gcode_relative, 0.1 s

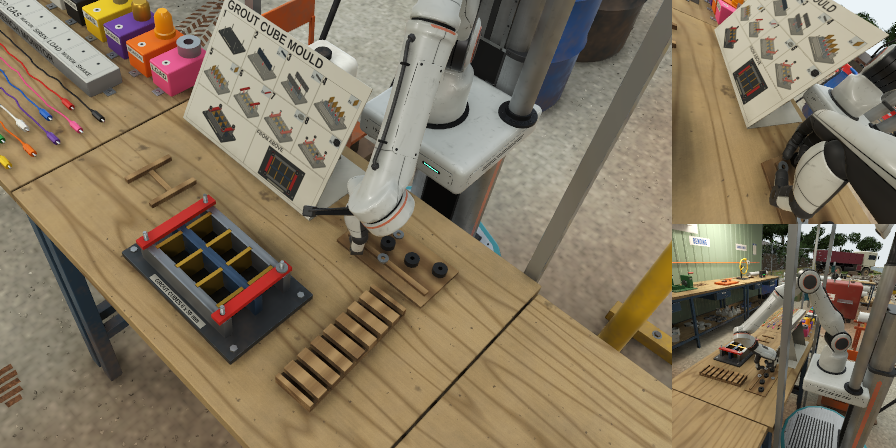R 428 110 15, -2 -1 -100, -77 -64 2, 8, tips 24 45 155, 25 88 157, 9 62 105, -14 57 94, -30 55 84. Base. Camera 1090 584 1011, -50 -40 -77, -69 72 7

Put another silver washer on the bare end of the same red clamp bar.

G91 G1 X0.0 Y0.0 Z0.0 A0.0 B0.0 C0.0 S4.6
M100 (thumb) 0.1 2.1 0.0
M100 (index) 0.0 -1.4 0.1
